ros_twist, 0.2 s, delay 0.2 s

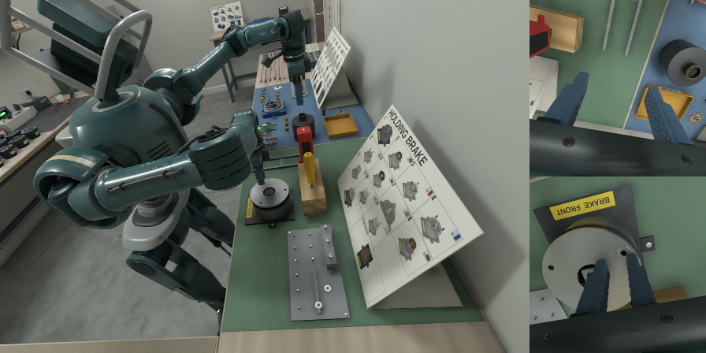R 313 77 99, 0 0 -100, -12 99 0, 21. L 445 283 265, 0 0 -100, -12 99 0, 62. Base. Camera 526 -527 637, -24 73 -64, 97 14 -20

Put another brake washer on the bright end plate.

right_twist: {linear: {x: 0.113, y: -0.186, z: -0.019}, angular: {x: 0.00, y: 0.00, z: 0.00}}
right_gripper: {position: 0.024}
left_twist: {linear: {x: 0.000, y: 0.000, z: 0.000}, angular: {x: 0.00, y: 0.00, z: 0.00}}
left_gripper: {position: 0.062}
cmd_vel: {linear: {x: 0.000, y: 0.000}, angular: {z: 0.00}}
